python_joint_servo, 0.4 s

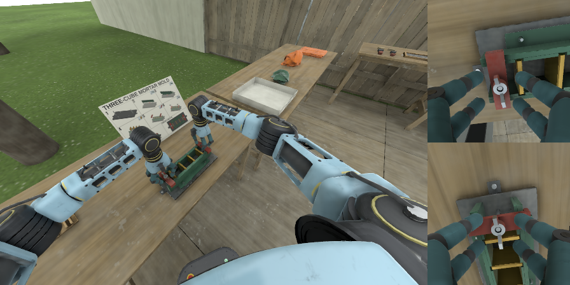R joints 70 18 -74 53 69 -87 -166, 593 -148 98, 0 -1 -100, -94 -34 1, 35, tips 19 -26 131, 19 25 131, -19 26 131, -19 -26 131. L joints 61 22 -72 87 63 -94 171, 480 59 99, 0 0 -100, 34 -94 0, 35, tips 19 26 130, 19 -25 131, -19 -25 131, -19 26 131. Torso joints 782. Base. Camera 126 -28 641, 62 -24 -75, -36 -93 0
right.servo_j([1.228, 0.309, -1.293, 0.934, 1.206, -1.514, -2.902])
right.gripper.move(0.035)
right.move_thumb(0.019, -0.026, 0.131)
right.move_index(0.019, 0.025, 0.131)
right.move_middle(-0.019, 0.026, 0.131)
right.move_ring(-0.019, -0.026, 0.131)
left.servo_j([1.064, 0.376, -1.261, 1.525, 1.093, -1.641, 2.977])
left.gripper.move(0.035)
left.move_thumb(0.019, 0.026, 0.130)
left.move_index(0.019, -0.025, 0.131)
left.move_middle(-0.019, -0.025, 0.131)
left.move_ring(-0.019, 0.026, 0.131)
torso.move(0.782)
base.move(0.000, 0.000, 0.000)

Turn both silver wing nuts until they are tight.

right.servo_j([1.229, 0.310, -1.294, 0.936, 1.204, -1.512, -2.922])
right.gripper.move(0.032)
right.move_thumb(0.019, -0.023, 0.131)
right.move_index(0.019, 0.023, 0.131)
right.move_middle(-0.019, 0.023, 0.131)
right.move_ring(-0.019, -0.023, 0.131)
left.servo_j([1.064, 0.373, -1.263, 1.523, 1.087, -1.644, 3.001])
left.gripper.move(0.033)
left.move_thumb(0.019, 0.024, 0.130)
left.move_index(0.019, -0.023, 0.131)
left.move_middle(-0.019, -0.023, 0.131)
left.move_ring(-0.019, 0.023, 0.131)
